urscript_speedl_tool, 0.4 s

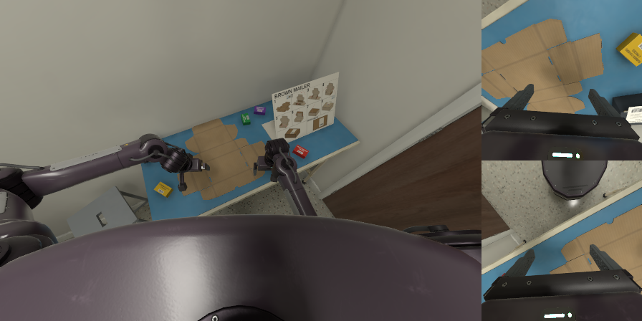R 127 683 307, 0 100 1, -100 0 -2, 110. L -207 656 314, 5 95 31, -100 5 1, 110. Base. Camera 797, 0 88 48, 100 0 0

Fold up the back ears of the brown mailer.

speedl(in_tool([-0.032, -0.051, -0.018, 0.03, -0.30, 0.04]), a=5) # right
rq_move(0) # right
speedl(in_tool([0.000, 0.000, 0.000, 0.00, 0.00, 0.00]), a=5) # left
rq_move(0) # left
set_base([0.000, 0.000, 0.000])
